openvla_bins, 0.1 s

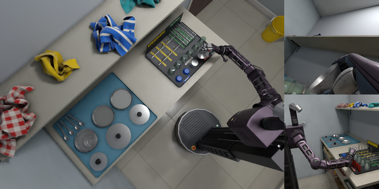R 460 -312 1240, -89 25 39, -46 -36 -81, 67, tips 18 4 105, 18 90 104, 2 76 106, -11 90 102, -24 88 86. Base. Camera 1290, 0 -21 -98

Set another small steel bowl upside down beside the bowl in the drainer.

124 131 127 142 130 123 164 128 128 128 128 128 128 128 128 128 128 128 128 128 128 128 128 128 128
